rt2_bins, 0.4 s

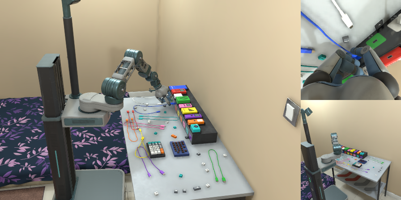R 590 309 38, 52 5 -85, 85 11 52, 0, tips 0 21 128, 11 0 158, 0 -19 96, -9 0 158. Base. Camera 321 -1707 1115, 6 89 -46, 100 -6 2

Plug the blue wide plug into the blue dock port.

0 121 128 128 128 128 128 255 128 128 128 127 128 128 128 128 128 128 128 128 128 128 128
